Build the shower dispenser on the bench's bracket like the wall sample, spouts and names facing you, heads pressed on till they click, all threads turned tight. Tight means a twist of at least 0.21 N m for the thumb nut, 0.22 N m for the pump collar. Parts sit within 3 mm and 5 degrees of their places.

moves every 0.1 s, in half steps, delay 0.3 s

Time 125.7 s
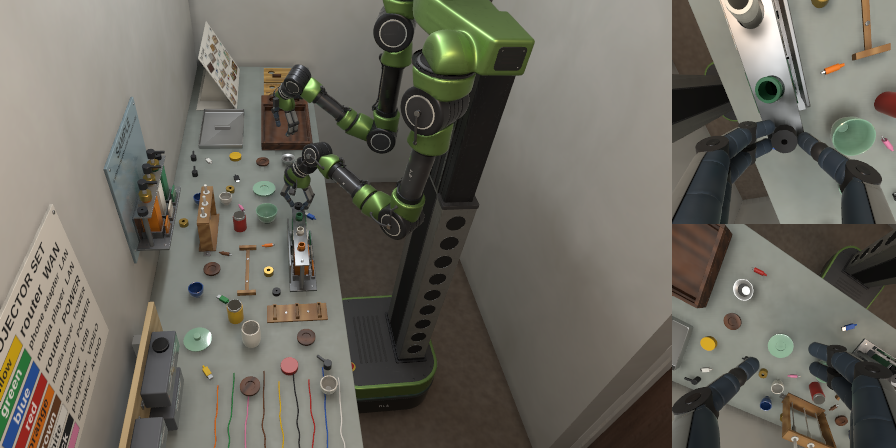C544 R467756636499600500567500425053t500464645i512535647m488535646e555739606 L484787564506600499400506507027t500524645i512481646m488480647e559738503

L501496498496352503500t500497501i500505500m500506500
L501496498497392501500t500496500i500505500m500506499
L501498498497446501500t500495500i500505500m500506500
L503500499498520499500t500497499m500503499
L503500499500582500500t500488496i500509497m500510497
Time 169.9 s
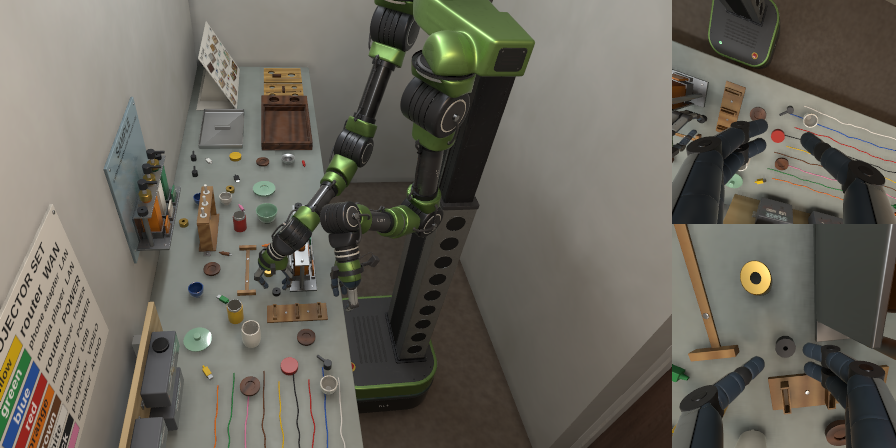C544 R469812496504600501599496510042t500470646i512529647m488529647e527726567 L520756441500600500536500407036t500527645i512474647m488474647e575738505

R505520507500498500500 L501498503
R505530507
R504534505
R503532504
R502530501
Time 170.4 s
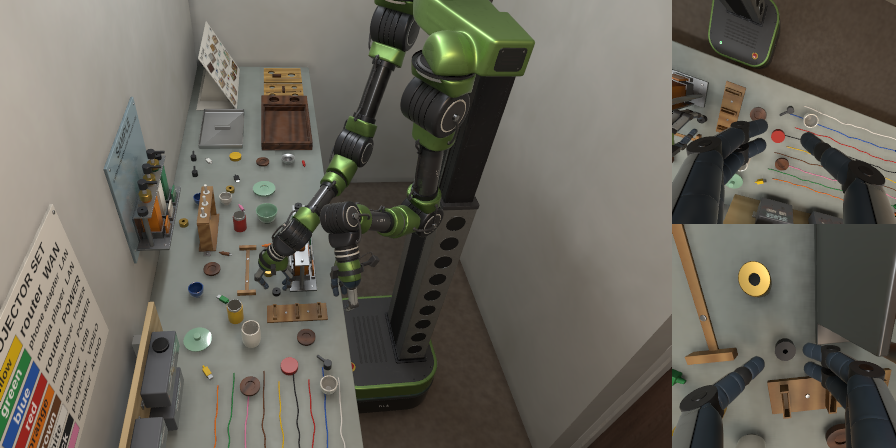C544 R470815496504600501599496511042t500470646i512529647m488529647e527726566 L520756441500600500536500407036t500527645i512474647m488474647e575738505

hold
R502510501
hold
R503500504t500505500i500495500m500495500
Rt500512500i500487500m500488500
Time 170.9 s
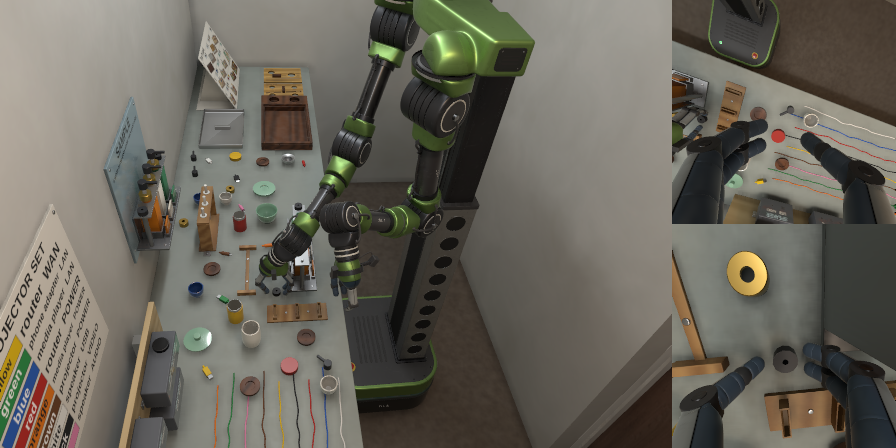C544 R470820496504600501599496511042t500470646i512529647m488529647e525724563 L520756441500600500536500407036t500527645i512474647m488474647e575738505

Rt500507500i500495500m500494500
Rt500510497i500492498m500492498
Rt500504500i500496500m500496500
Rt500508497i500493498m500494498
Rt500518493i500485495m500485495
